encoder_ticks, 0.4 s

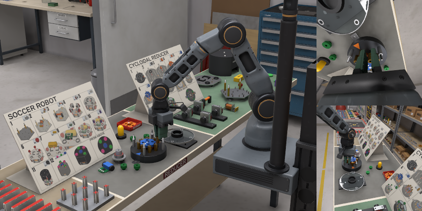R joints -33 20 116 0 45 146, 396 219 82, 0 0 -100, -92 38 0, 12. Torso joints 490. Base. Camera -544 1677 899, 51 -78 -37, -84 -54 -2
1671,2277,3363,2047,2556,3705,12,490,0,0,2048

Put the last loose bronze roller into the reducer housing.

1671,2308,3370,2047,2519,3705,10,490,0,0,2048
